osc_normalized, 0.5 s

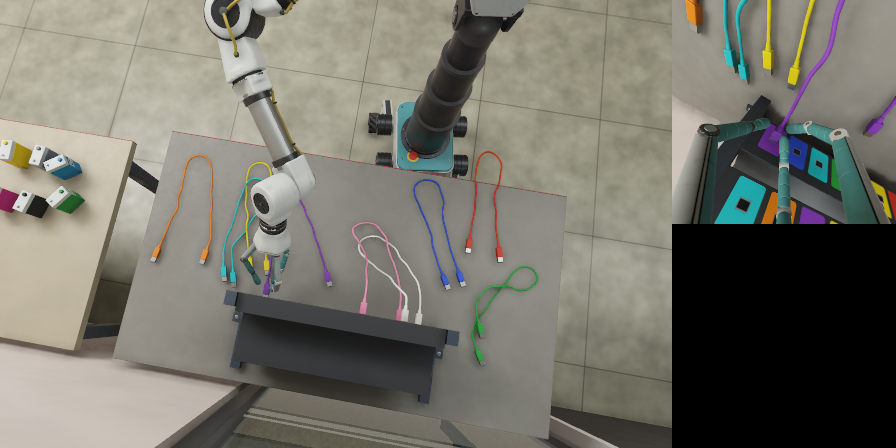R 643 -503 83, 57 -11 -81, 14 99 -3, 23, tips 0 -31 200, 10 5 199, -10 6 200. Base. Camera 713 -331 1218, -20 -1 -98, -3 100 0

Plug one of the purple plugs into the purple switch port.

[-0.010, -0.004, -0.004, 0.000, 0.000, 0.000, 0.74, 0.000, 0.000, 0.000, 0.000, 0.000, 0.000, 0.000, 0.000, 0.000, 0.000, 0.000, 0.000]
